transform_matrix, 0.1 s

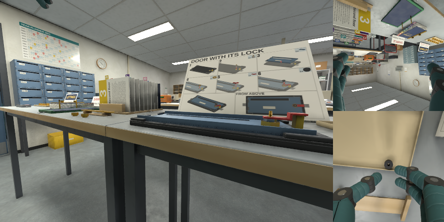R 566 -199 68, 2 1 -100, 96 29 2, 21, tips 0 -20 146, 12 18 146, -12 18 147. L 206 578 335, 65 58 -50, -63 78 8, 126, tips 0 75 145, 12 -74 147, -12 -74 147. Base. Camera 166 54 61, 81 58 -9, 58 -81 0
right matrix: -0.292 0.956 0.016 0.566 0.956 0.292 0.006 -0.199 0.001 0.017 -1.000 0.068; gripper: 0.021; thumb: 0.000 -0.020 0.146; index: 0.012 0.018 0.146; middle: -0.012 0.018 0.147
left matrix: -0.430 -0.627 0.650 0.206 -0.260 0.775 0.576 0.578 -0.865 0.079 -0.496 0.335; gripper: 0.126; thumb: 0.000 0.075 0.145; index: 0.012 -0.074 0.147; middle: -0.012 -0.074 0.147
base: 0.000 0.000 0.000

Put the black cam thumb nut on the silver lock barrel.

right matrix: -0.379 0.925 0.015 0.568 0.925 0.379 0.007 -0.198 0.001 0.017 -1.000 0.064; thumb: 0.000 -0.020 0.145; middle: -0.012 0.019 0.147
